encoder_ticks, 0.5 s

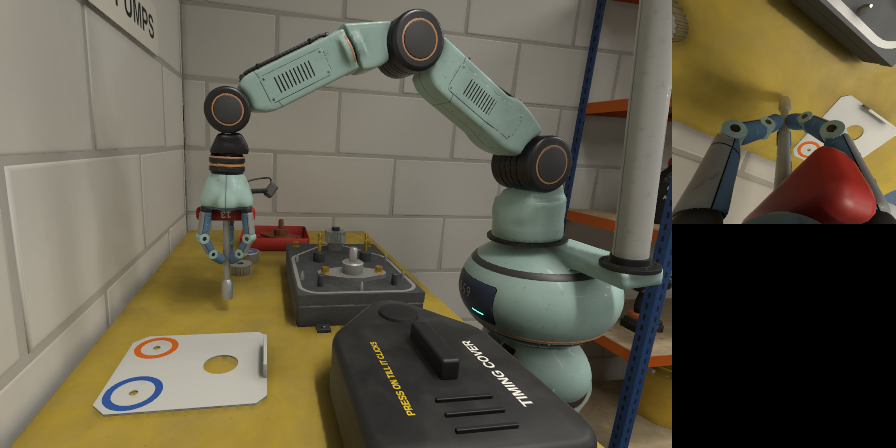R joints -7 45 68 -2 60 -85, 615 72 955, 0 -1 -100, -4 100 -1, 6, tips 0 -10 145, 9 5 145, -11 6 145. Torso joints 296. Base. Camera 547 748 1161, -18 -96 -21, -98 17 5
1969,2564,2820,2027,2734,1087,6,0,-10,145,9,5,145,-11,6,145,296,0,0,2048

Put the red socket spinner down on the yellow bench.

1969,2587,2830,2026,2700,991,0,0,7,135,-9,-7,132,7,-5,132,296,0,0,2048
